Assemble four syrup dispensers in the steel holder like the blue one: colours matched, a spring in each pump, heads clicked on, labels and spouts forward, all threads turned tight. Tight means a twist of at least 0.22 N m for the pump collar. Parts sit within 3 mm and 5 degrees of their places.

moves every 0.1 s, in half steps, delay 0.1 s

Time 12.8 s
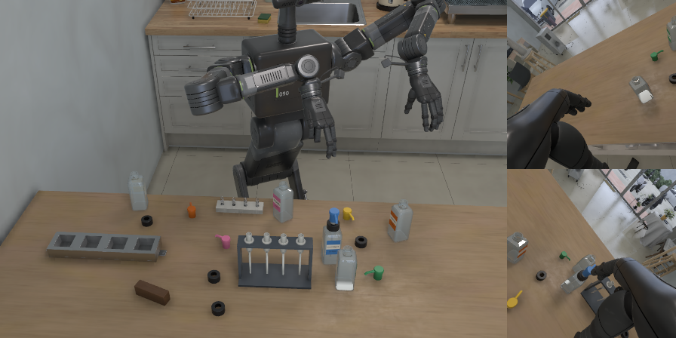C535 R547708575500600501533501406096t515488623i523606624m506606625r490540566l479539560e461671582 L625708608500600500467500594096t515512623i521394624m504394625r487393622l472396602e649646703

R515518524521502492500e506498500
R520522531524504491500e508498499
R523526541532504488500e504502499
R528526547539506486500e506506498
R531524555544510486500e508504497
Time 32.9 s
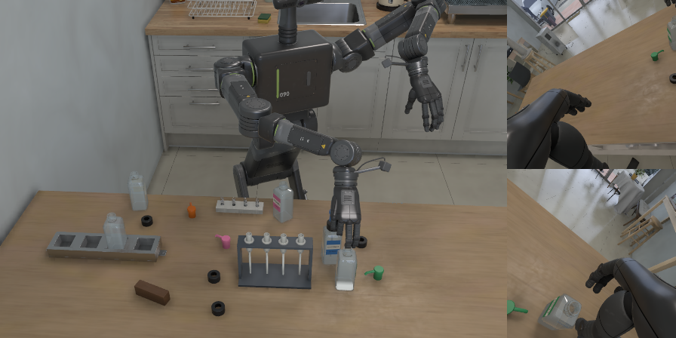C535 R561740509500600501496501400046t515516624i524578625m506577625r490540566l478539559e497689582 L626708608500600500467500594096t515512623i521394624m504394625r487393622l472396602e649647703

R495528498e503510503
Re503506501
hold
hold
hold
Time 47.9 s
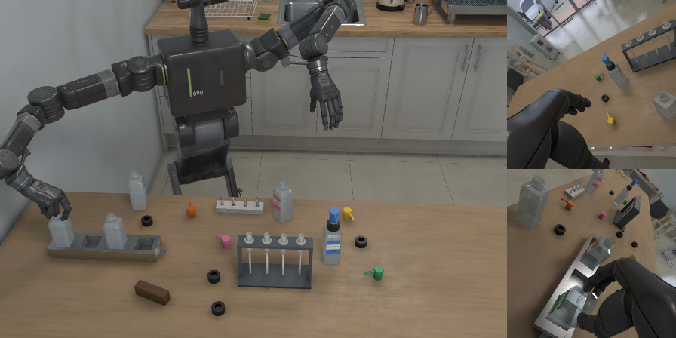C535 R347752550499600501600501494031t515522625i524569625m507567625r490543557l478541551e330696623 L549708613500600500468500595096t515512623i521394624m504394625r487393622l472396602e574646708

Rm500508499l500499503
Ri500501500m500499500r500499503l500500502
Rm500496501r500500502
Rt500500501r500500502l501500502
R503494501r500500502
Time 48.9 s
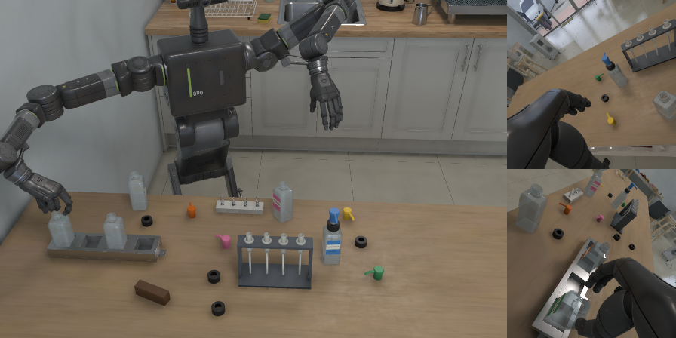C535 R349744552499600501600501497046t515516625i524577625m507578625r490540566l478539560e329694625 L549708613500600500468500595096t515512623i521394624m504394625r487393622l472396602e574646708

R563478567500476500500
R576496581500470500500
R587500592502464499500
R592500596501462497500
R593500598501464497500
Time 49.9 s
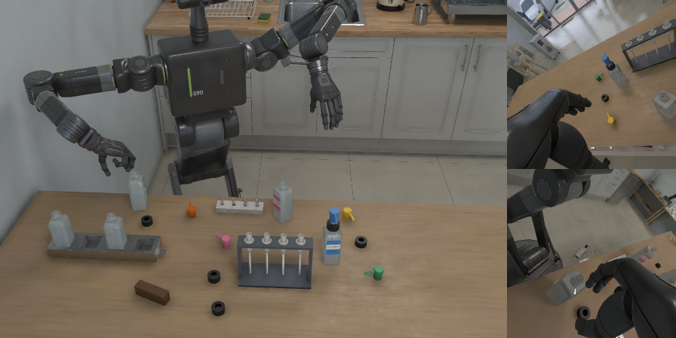C535 R388740594499600500586501551046t515517625i524577625m507578625r490540566l478539560e322689639 L549708613500600500468500595096t515512623i521394624m504394625r487393622l472396602e574646708

R532528531501488497500
R516528515501492497500
R506514504
hold
hold
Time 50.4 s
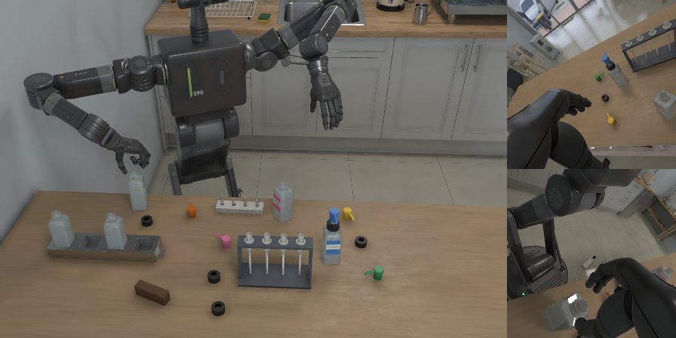C535 R396746603500600500580500560046t515517625i524577625m507578625r490540566l478539560e323691636 L549708613500600500468500595096t515512623i521394624m504394625r487393622l472396602e574646708

hold
hold
hold
R499500498
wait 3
R502508499t500505500i500495500m500495500
R502518499
R502526499t500506500i500495500m500495500
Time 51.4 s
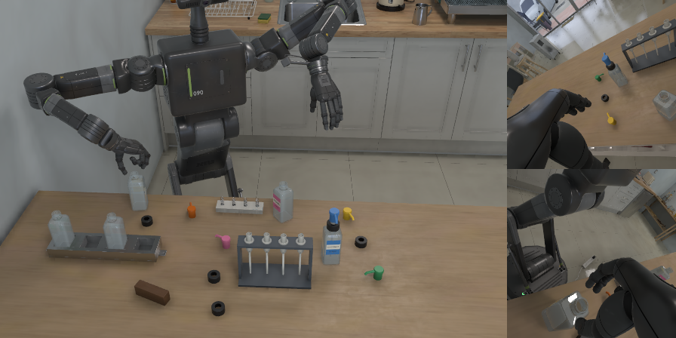C535 R396747603500600500580500560041t515519625i524575625m507575625r490540566l478539560e323691636 L549708613500600500468500595096t515512623i521394624m504394625r487393622l472396602e574647708

R502526499t500505500i500495500m500495500
R502522499t500505500i500495500m500495500
R502516499t500505500i500495500m500495500
R502508499t500506500i500495500m500495500
Rt500506500i500495500m500495500
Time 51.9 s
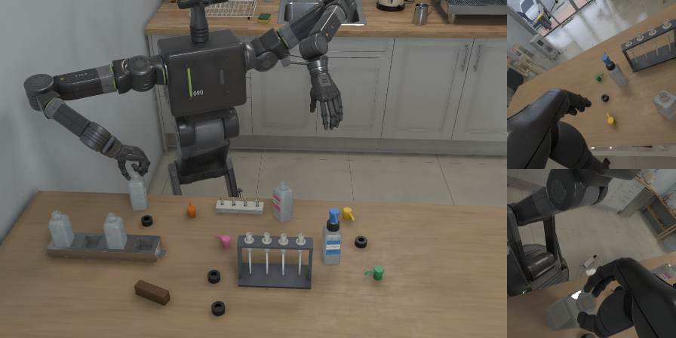C535 R396753602500600500580500560027t515525625i524568625m507568625r490540566l478539560e324692635 L549708613500600500468500595096t515512623i521394624m504394625r487393622l472396602e574647708

Rt500501499i500498500m500495500
Rt500503499m500499500
Rt500509498i499497499m500498499r500500499l501500499
R500500500t501515497i499495499m500496498r500500497l501500497
Rt501518495i499492498m499493497
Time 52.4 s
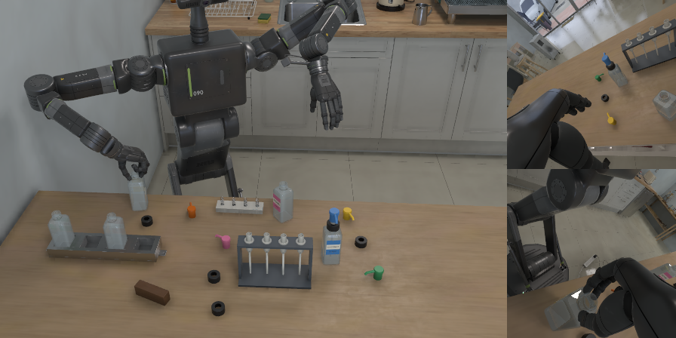C535 R397753602500600500580500560022t515528625i524566626m507565626r490540566l479539559e324692635 L549708613500600500468500595096t515512623i521394624m504394625r487393622l472396602e574646708

Rt502516496r500500497
Rm499492497r500500497l500500498
Ri498491497l501500498
Rr500500497l501501498
Rm500493497r500500497l500501498
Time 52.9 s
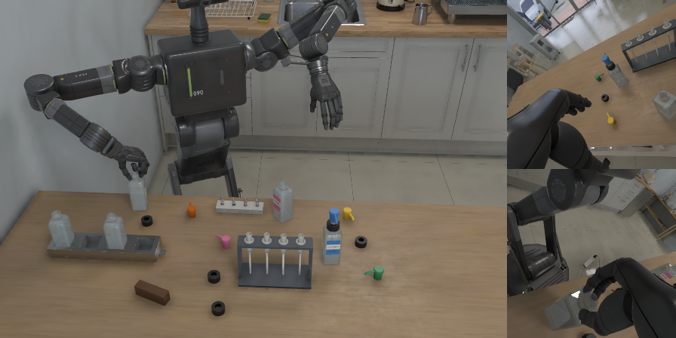C535 R396753603500600500580500560020t515529625i524565625m506564625r490540561l479540555e324692635 L549708613500600500468500595096t515512623i521394624m504394625r487393622l472396602e574646708

hold
R502494499t501516495i499492498r500501497l500500498
R502478495
R504460488497502499500l500501498
R508456469497504497500
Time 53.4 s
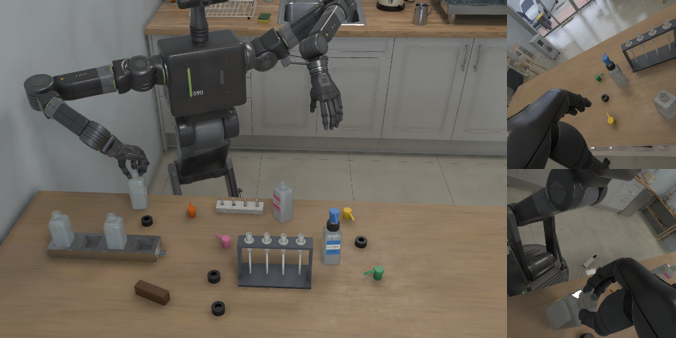C535 R397750602500600500580500560020t515529625i524565625m506564625r490541557l479540552e324692635 L549708613500600500468500595096t515512623i521394624m504394625r487393622l472396602e574647708

R511460447496504495500r500501499
R515468418493504492500
R518474398490506491500
R520476386488508490500i499491498r499501499
R522476386488508490500
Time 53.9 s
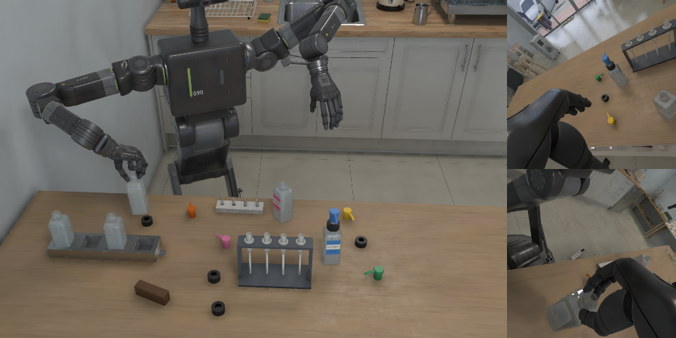C535 R400741582507600494583498556020t515529625i524565625m506564625r490542556l478542551e328695627 L549708613500600500468500595096t515512623i521394624m504394625r487393622l472396602e574646708

R523474387488506490500e545516437
R521476394488506491500e546510441
R517488413489506493500e539506454
R512502434492506495500
R508516457494504496500
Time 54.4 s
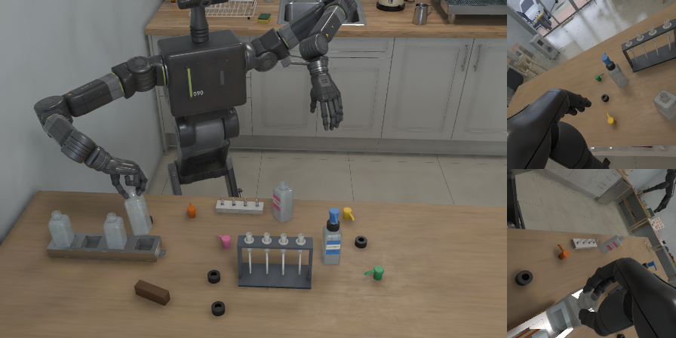C535 R406737555514598484586496552020t515529625i524565626m506564625r490542556l478542551e339699612 L550708613500600500468500595096t515512623i521394624m504394625r487393622l472396602e574647708

R504524477
R501518491
R500506500
R501500502498500501500
R501498502
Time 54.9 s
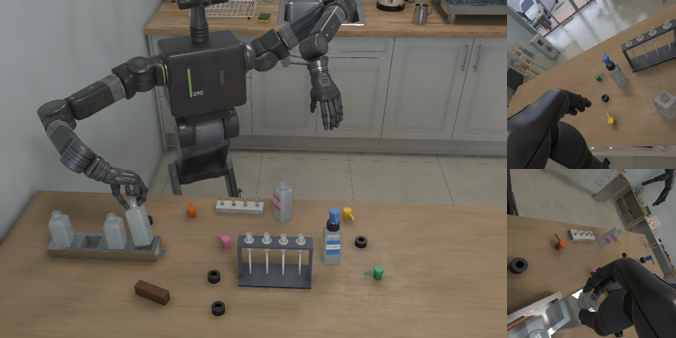C535 R406741550516597482586496551020t515529625i524565626m506564625r490542556l478542551e342701609 L550708613500600500468500595096t515512623i521394624m504394625r487393622l472396602e574647708

R501498502
R501508502502502499500
R500518500506502498500
R500518500
R499514503
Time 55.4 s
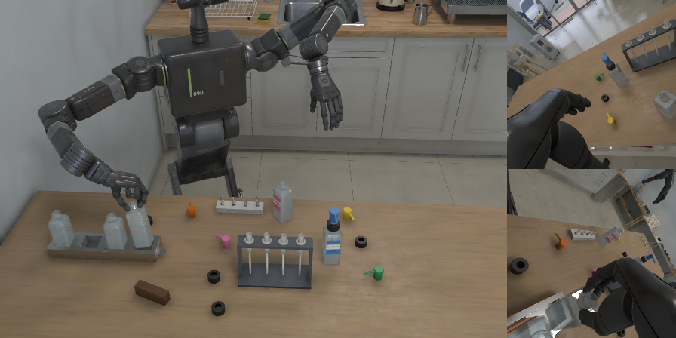C535 R407743550516597484586494550020t515529625i524565626m506564625r490542556l478542551e342701609 L550708613500600500468500595096t515512623i521394624m504394625r487393622l472396602e574647708

R495508508
R491502512
R490500514
R491502512
R498504501506500504500
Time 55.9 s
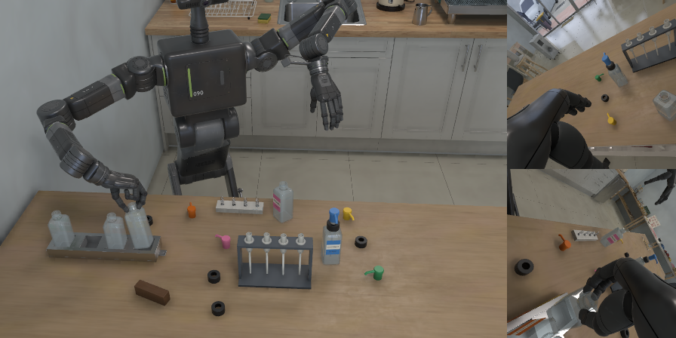C535 R404746552516597484586494550020t515530625i524565626m506564625r490542556l478542551e340702611 L550708613500600500468500595096t515512623i521394624m504394625r487393622l472396602e574647708

R508506493509500507500
R510504492506500506500
R503500497503500503500
R501498502
hold
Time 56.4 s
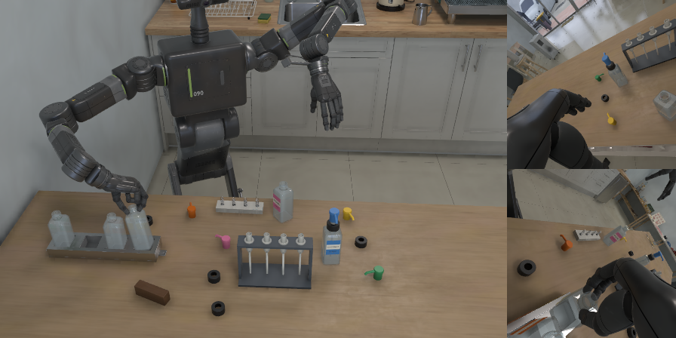C535 R405747551512599489587495550020t515529625i524565626m506564625r490542556l478542551e343703608 L550708613500600500468500595096t515512623i521394624m504394625r487393622l472396602e574647708

hold
hold
Rt500515496i498490497m501494498r500501500
R499498504
hold
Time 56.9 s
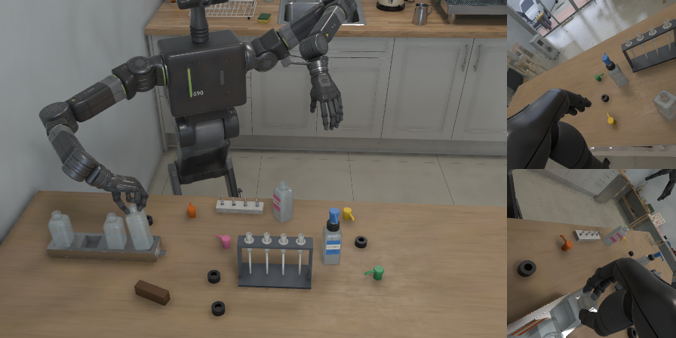C535 R405747551512599489587495550020t514529625i524565626m506564625r490543556l478542551e343703608 L550708613500600500468500595096t515512623i521394624m504394625r487393622l472396602e574647708

hold
hold
R510504488509500507500
R523510475516500514500
R530516470519500517500
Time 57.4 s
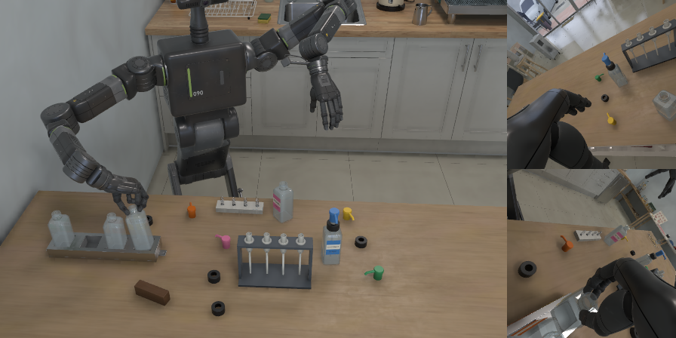C535 R407748549508600494587496550020t514529625i523565626m507564625r490543556l478542551e348703603 L549708613500600500468500595096t515512623i521394624m504394625r487393622l472396602e574647708

R526516471516500515500
R517514481510500509500
R508510493
R500504500501500502500t502516495i499491497m499494498
hold
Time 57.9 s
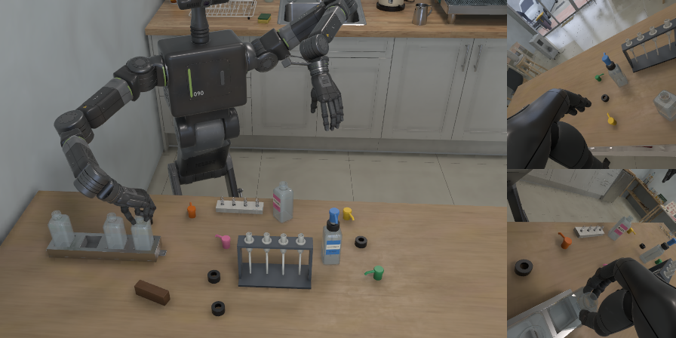C535 R411751545501600503587498549020t514529625i523565626m507564625r490543556l478542551e358704597 L550708612500600500468500595096t515512623i521394624m504394625r487393622l472396602e574647708

R501500502
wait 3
Rt501508498i499495499m500497499
Rt500499500i500499500m500499500
Ri500501500m500501500
Rt500499500i500502500m500502500
Rt500499500i500503500m500503500
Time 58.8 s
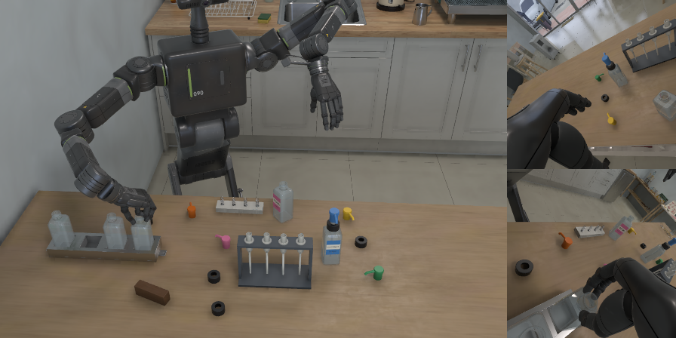C535 R411752545500600503587498549024t514527624i524567626m506566625r490543556l478542551e358704597 L550708613500600500468500595096t515512623i521394624m504394625r487393622l472396602e574647708

Rt500497500i500503500m500503500
Rt500491500i500508500m500508500r500498503l500499501
Rt501486500i500509500m500510500r500497504l501498505
Rt501489500r500498506l500499504
Rt501496500m500506500l500499503
Rt500501500m500502500l500500502
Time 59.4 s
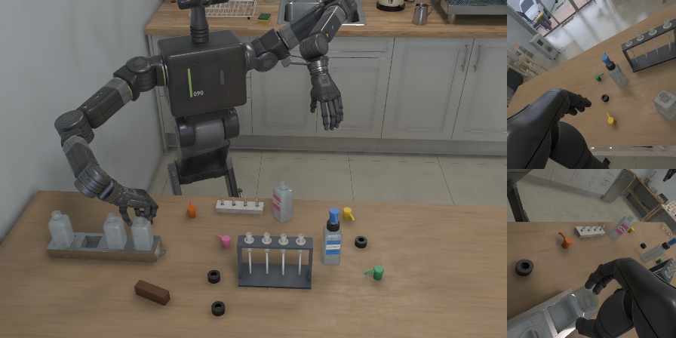C535 R411752545500600503587498549046t515515625i524576626m506576625r490540560l478540555e358705597 L550708613500600500468500595096t515512623i521394624m504394625r487393622l472396602e574647708

Rr500500502
R501496502m500499500r500500502l501500502
R501494502r500500502
R501480502r500500502l500500502
R499454503r500500502e496478499
R499442503l500500501e497472497
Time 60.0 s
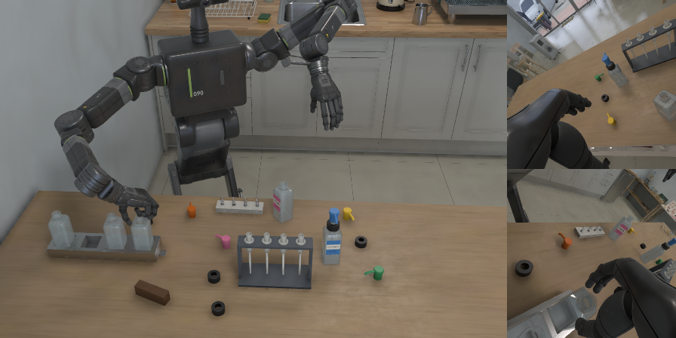C535 R411750545500600503587498549046t515516625i524577626m506577625r490540565l479540558e358704597 L550708613500600500468500595096t515512623i521394624m504394625r487393622l472396602e574647708

R501448502
R501466502
R500482500
hold
hold
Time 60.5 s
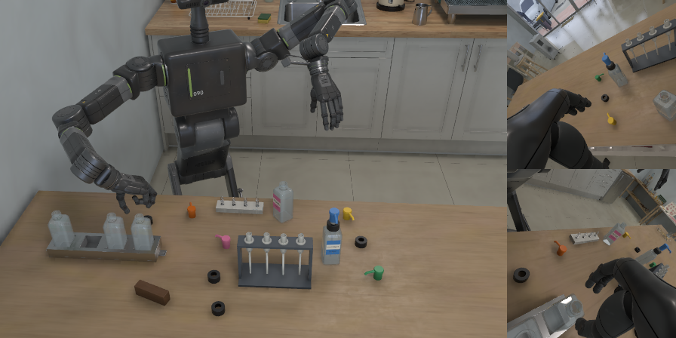C535 R411740545500600503587498549046t515516625i524577626m506577625r490540566l478540559e358699596 L550708613500600500468500595096t515512623i521394624m504394625r487393622l472396602e574647708

hold
B501502499
B503510495
B506521489
B510532483
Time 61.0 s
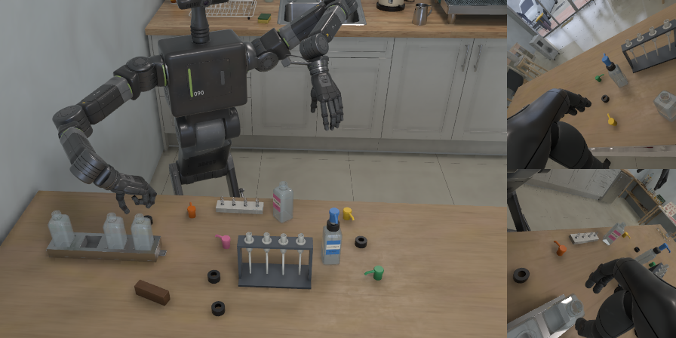C535 R411740545501600503588498548046t515516625i524577626m506577625r490540566l478540559e359699597 L550707612500600500469500595096t515512623i521394624m504394625r487393622l472396602e576647707

B513541478
B516549475
B518555472
B519558469
B519559468
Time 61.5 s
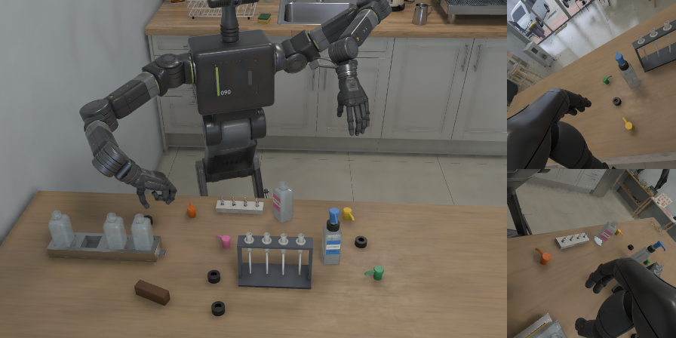C535 R428740550500600503592498539046t515516625i524577626m506577625r490540566l478540559e381699607 L574708601500600500479500598096t515512623i521394624m504394625r487393622l472396602e609647693

B519559468
B519556470
B517552472
B515546476
B512538480
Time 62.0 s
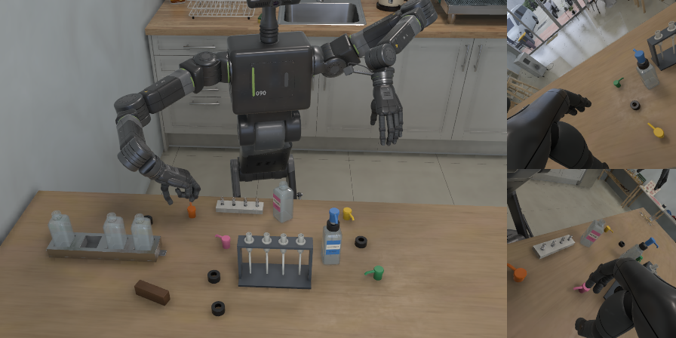C535 R443740553501600503596499529046t515516625i524577626m506577625r490540566l478540559e400699614 L594708589500600500489500599096t515512623i521394624m504394625r487393622l472396602e635647678

B509528485
B506518490
hold
hold
hold
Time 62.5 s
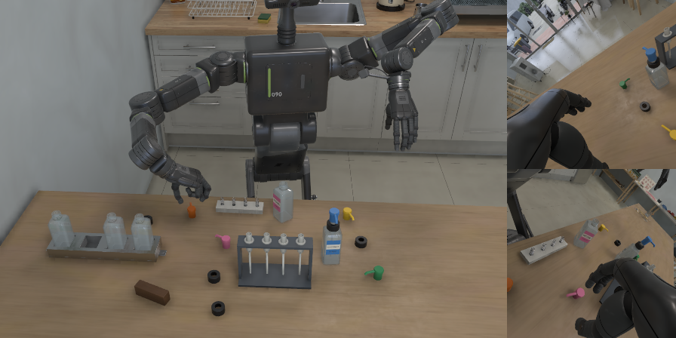C535 R449740553501600503597499525046t515516625i524577626m506577625r490540566l478540559e410699617 L601708583500600500493500600096t515512623i521394624m504394625r487393622l472396602e648646669

hold
hold
hold
hold
hold
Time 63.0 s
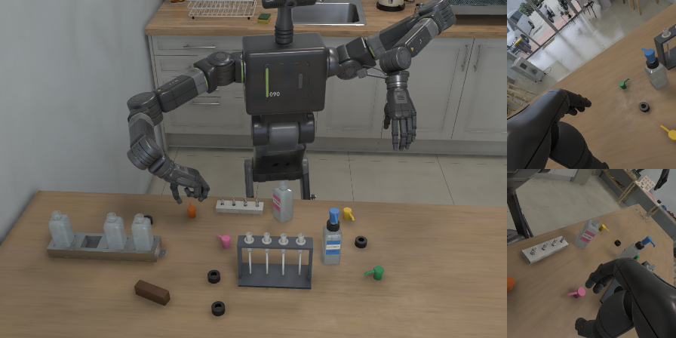C535 R449740553501600503597498525046t515516625i524577626m506577625r490540566l478540559e410699616 L600708583500600500493500600096t515512623i521394624m504394625r487393622l472396602e648647669

hold
hold
R508476505
R521458511
R544460520
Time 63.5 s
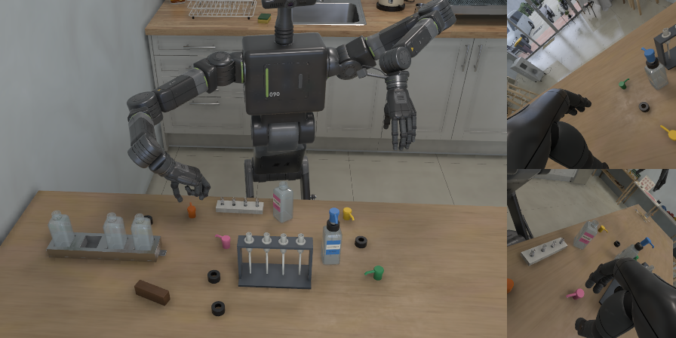C535 R450737554501600503597498525046t515516625i524577626m506577625r490540566l478540559e410699616 L600708583500600500493500600096t515512623i521394624m504394625r487393622l472396602e648647669

R564476530
R587494541498500501500
R606508551e497506503
R615514554
R620514554
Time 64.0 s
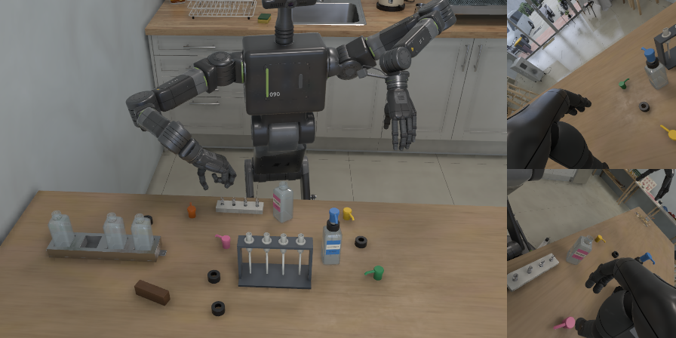C535 R471735563500600502597499525046t515516625i524577626m506577625r490540566l478540559e409699617 L600708584500600500493500600096t515512623i521394624m504394625r487393622l472396602e648647669

R620516554498500501500
R620516556e529508475
R618514555e536506470
R615514554499500498500e545508465
R600514547
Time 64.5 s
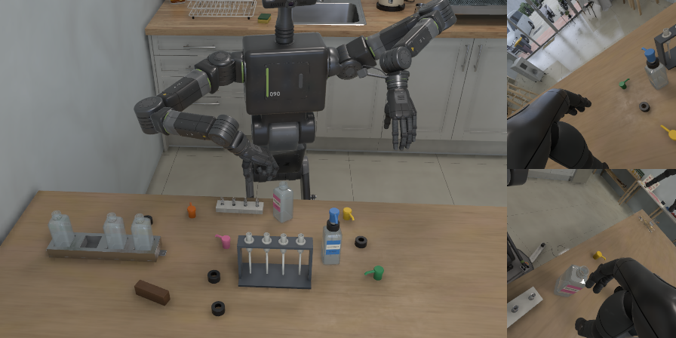C535 R503739578499600501597500526046t515516625i524577626m506577625r490540566l478540559e416701611 L600708584500600500493500600096t515512623i521394624m504394625r487393622l472396602e648646669

R581514536497500499500
R554522525
R526530514
R509522507
hold
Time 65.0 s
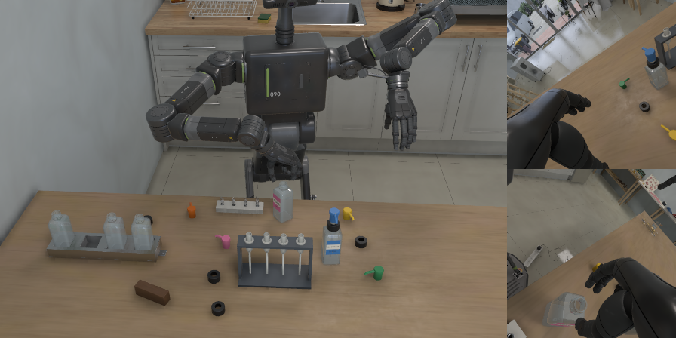C535 R520745585500600500597500526046t515516625i524577626m506577625r490540566l478540559e426705605 L601708584500600500493500600096t515512623i521394624m504394625r487393622l472396602e648647669

hold
hold
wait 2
R496498501
hold
R496498501
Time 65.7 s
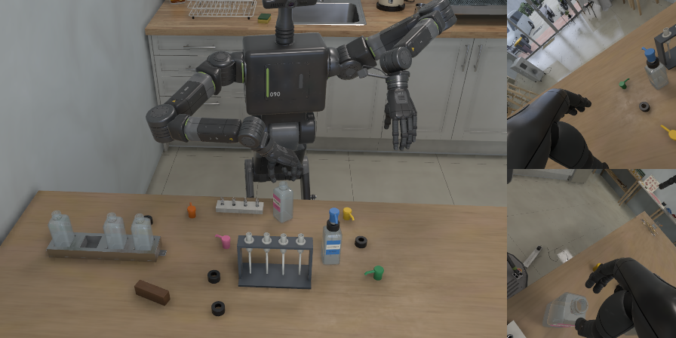C535 R519745585500600500597500526046t515516625i524577626m506577625r490540566l478540559e426706605 L600708584500600500493500600096t515512623i521394624m504394625r487393622l472396602e648647669

hold
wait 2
R501508502t500505500i500494500m500495500
R503518501
R501526502t500505500i500494500m500495500
R498526501t500505500i500494500m500495500
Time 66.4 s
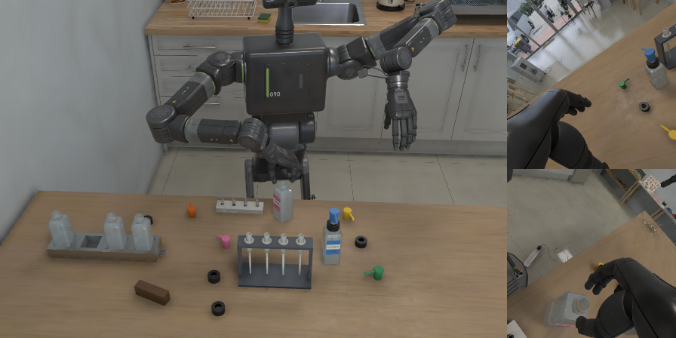C535 R520747585500600500597500526039t515519625i524573626m506574625r490540566l478540559e426707605 L600708584500600500493500600096t515512623i521394624m504394625r487393622l472396602e648647669

R498522501t500504500i500494500m500495500
R498516501t500505500i500494500m500495500
R499508503t500505500i500494500m500495500
Rt500505500i500494500m500495500
Rt500501500i500498500m500495500
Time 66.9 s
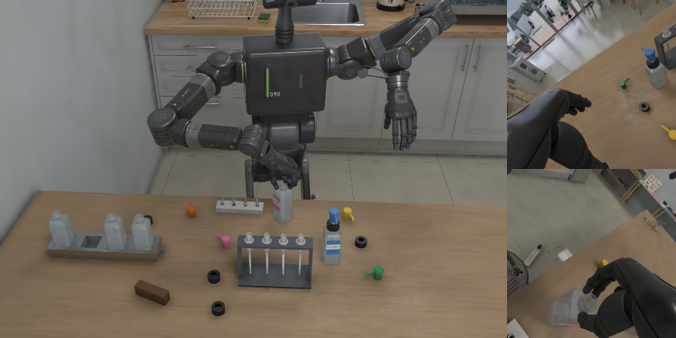C535 R520753585500600500597500526024t515526625i524565626m506566625r490540566l478540559e426709606 L600708584500600500493500600096t515512623i521394624m504394625r487393622l472396602e648647669

Rm500494500
Rt500506499i499496499m500498499
Rt501512497i499493498m500498498r500500498l501500499
Rt501514497i499493498m500497498r500500497l501500497
Ri499493498m500495498
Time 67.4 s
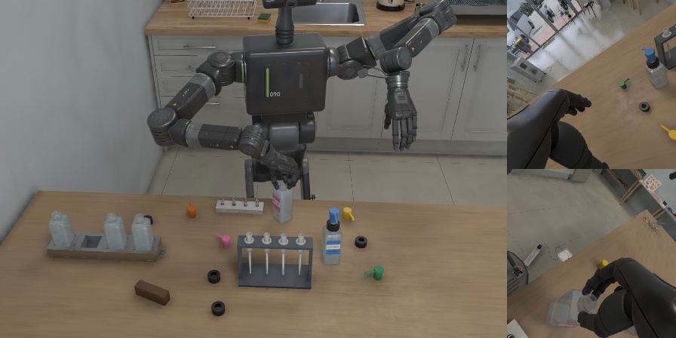C535 R520753585500600500597500526021t515526625i524562626m506563626r490540566l478540559e426709606 L600708584500600500493500600096t515512623i521394624m504394625r487393622l472396602e648647669

Rr500500497
Ri498492498r500500497l501500498
Rt501513497l501501498
Rr500500497l500500498
Rl500500498
R498496501t502514497r500501497l500500498
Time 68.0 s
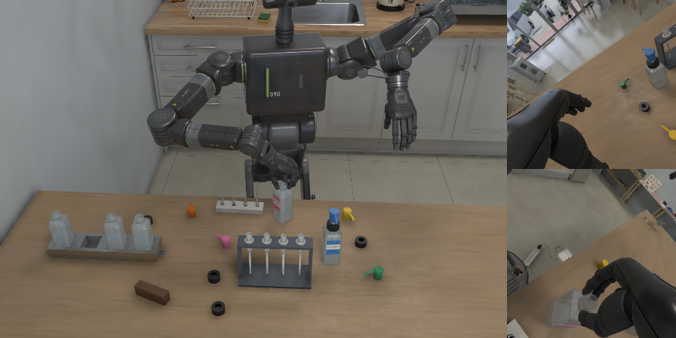C535 R520753585500600500597500526020t514527625i524562626m506563625r490540560l479540554e426709606 L600708584500600500493500600096t515512623i521394624m504394625r487393622l472396602e648647669

R494476500500502500500t502514496l500501498
R485456499500506500500m499494497r500501498e484474504
R464452494499516498500t502515496i499491497r500501498l500501499e464470517
R441458490499526496500l500501499
R412460485499536496500m500494498r500501499
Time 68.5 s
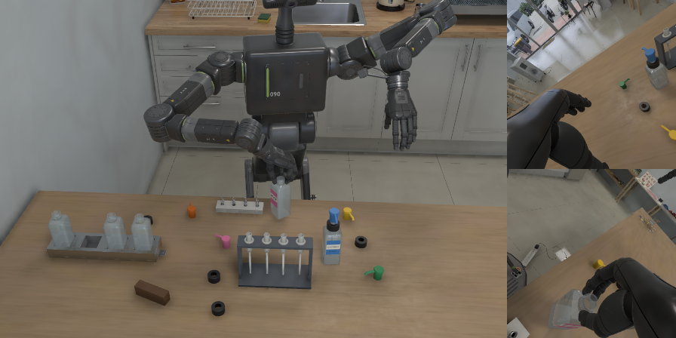C535 R516746584500600500598500520020t515528625i524562626m506563625r490541557l478541552e422705607 L601708583500600500493500600096t515512623i521394624m504394625r487393622l472396602e648647669

R391460480499546496500r499502499
R381460477498550494500t502516496
R379462478496552495500i498491497
R381460477497552497500
R383460477497552497500
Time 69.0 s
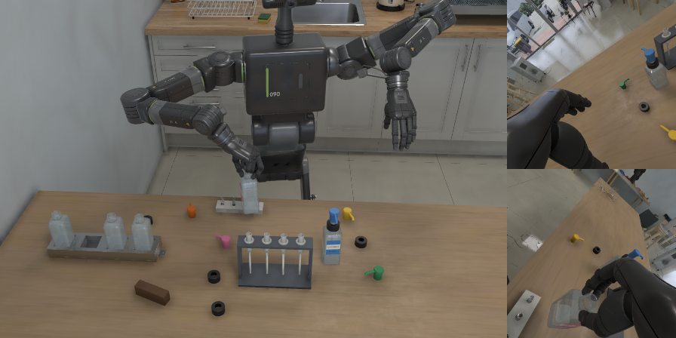C535 R489736578504600497598495479020t515528625i525562626m506563625r490543556l478542551e401699628 L600708584500600500493500600096t515512623i521394624m504394625r487393622l472396602e648647669

R382460475495552498500
R380462475495552498500
R382460475495552498500
R382460475496552499500
R382460475494552500500
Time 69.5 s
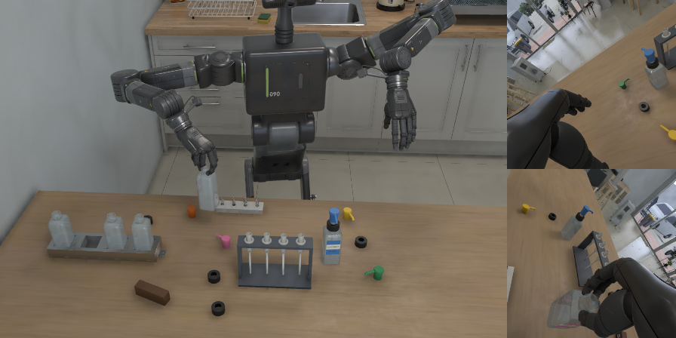C535 R457726571505599490577490436020t515528625i524562626m506563625r490543556l478542551e390693651 L600708584500600500493500600096t515512623i521394624m504394625r487393622l472396602e648647669

R387462475494550500500
R385460476494552500500
R385462476496552501500
R387470475494550502500
R386480473494550502500
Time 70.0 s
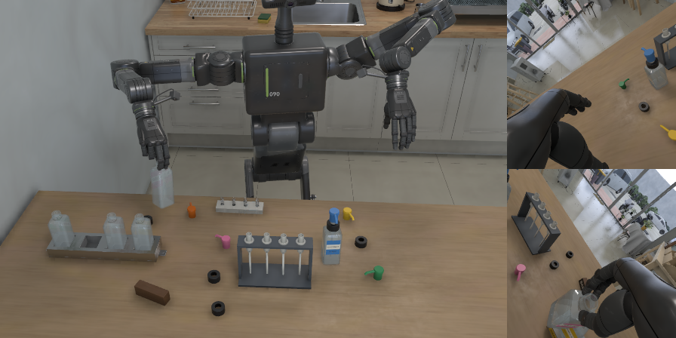C535 R425715565499599485538486409020t515528625i524562626m506563625r490543556l478542551e387689664 L600708584500600500493500600096t515512623i521394624m504394625r487393622l472396602e648647669

R382486473494554502500
R382490473495554504500
R386494473496552506500
R395498474496548506500
R406508477496544506500
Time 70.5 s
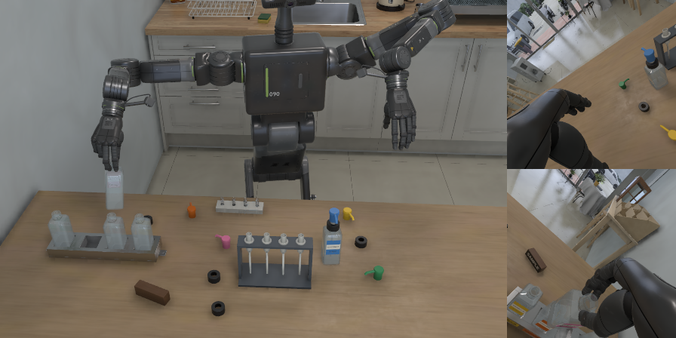C535 R393712558489598483492482402020t515528625i524562626m506563625r490543556l478542551e387689664 L600708584500600500493500600096t515512623i521394624m504394625r487393622l472396602e648647669

R423524481497536503500
R446548486497526503500
R467568491499516503500
R486588497499508503500
R497598499
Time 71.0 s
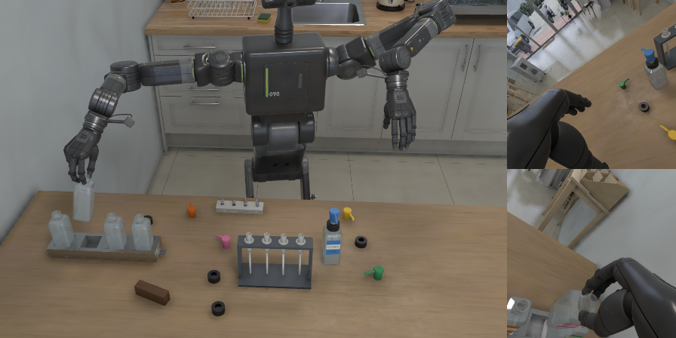C535 R374722553482597484465479409020t515528625i524562626m506563625r490543556l478542551e387691661 L600708584500600500493500600096t515512623i521394624m504394625r487393622l472396602e648647669

R503584501501500502500
R504558501
R504526499
R502506499
hold
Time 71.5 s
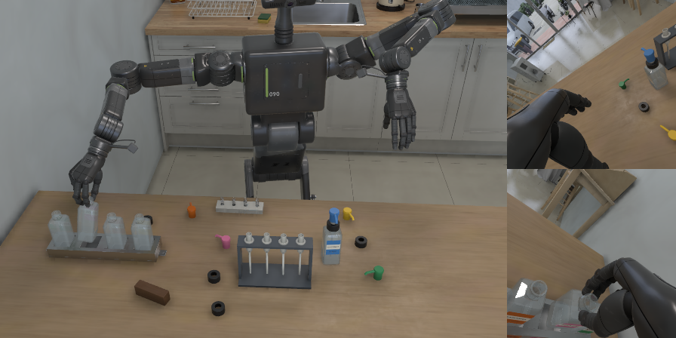C535 R373740553482597485464479409020t515528625i524562626m506563625r490543556l478542551e387692662 L600708584500600500493500600096t515512623i521394624m504394625r487393622l472396602e648647669

hold
hold
hold
R504496499
R506496498
hold
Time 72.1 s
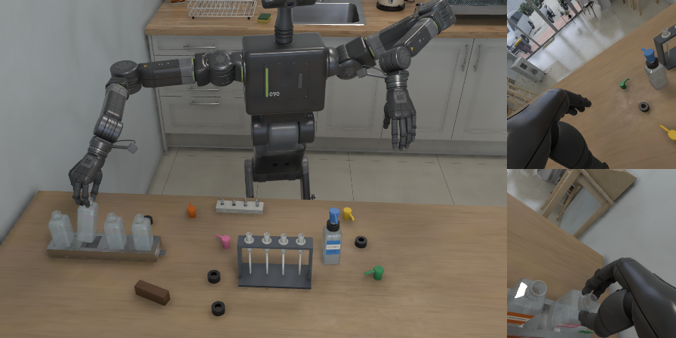C535 R373740553481597485464479409020t515528625i524562626m506563625r490543556l478542551e387692661 L600708584500600500493500600096t515512623i521394624m504394625r487393622l472396602e648647669

hold
hold
R503508501497500499500
R503518503495502498500
R503520503
